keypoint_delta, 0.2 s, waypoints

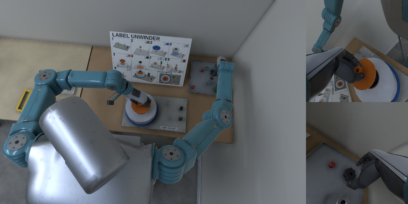R 378 1024 551, 0 100 -1, 36 1 93, 38, tips 15 11 124, 15 83 125, 6 44 74. L -59 924 303, 2 100 0, -97 2 23, 20, tips 15 -28 124, 22 -62 125, 4 -64 125. Base. Camera 1077, 0 95 32, 100 0 0

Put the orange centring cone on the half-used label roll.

R500506500502500504498500496t500500500i500500500m500500501 L500528500514500497485501503t501481495i499512496m500508497 B500500500
